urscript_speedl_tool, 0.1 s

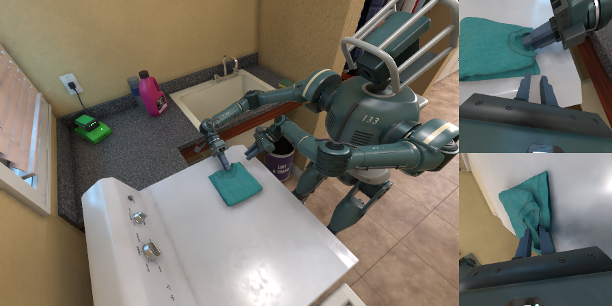R -64 719 609, 40 59 -70, -30 80 51, 16. L 32 695 657, -72 67 -16, -21 1 98, 20. Base. Camera 1686, -5 71 70, 100 8 0

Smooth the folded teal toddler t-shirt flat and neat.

speedl(in_tool([0.002, 0.009, -0.018, 0.00, 0.00, 0.00]), a=5) # right
rq_move(218) # right
speedl(in_tool([0.000, 0.000, 0.000, 0.00, 0.00, 0.00]), a=5) # left
rq_move(209) # left
set_base([0.000, 0.000, 0.00])
